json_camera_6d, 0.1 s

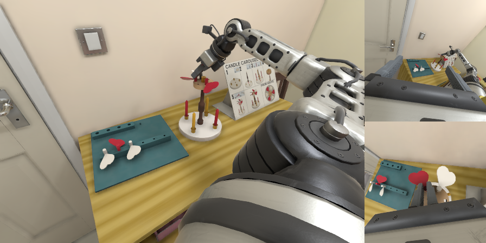R 54 -187 632, -53 38 76, 58 -49 65, 10. L -346 28 -59, 9 -45 89, 98 -13 -16, 110. Base. Head -58 37. Camera 486, 0 -80 -60
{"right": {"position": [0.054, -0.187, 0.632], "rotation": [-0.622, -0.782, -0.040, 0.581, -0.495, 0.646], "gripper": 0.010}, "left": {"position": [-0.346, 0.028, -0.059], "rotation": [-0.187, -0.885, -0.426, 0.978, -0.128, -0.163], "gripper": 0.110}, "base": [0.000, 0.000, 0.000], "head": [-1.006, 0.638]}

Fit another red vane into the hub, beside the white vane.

{"right": {"position": [0.054, -0.186, 0.634], "rotation": [-0.627, -0.778, -0.035, 0.581, -0.497, 0.645], "gripper": 0.025}, "left": {"position": [-0.346, 0.027, -0.058], "rotation": [-0.186, -0.886, -0.425, 0.978, -0.128, -0.163], "gripper": 0.110}, "base": [0.000, 0.000, 0.000], "head": [-1.005, 0.638]}
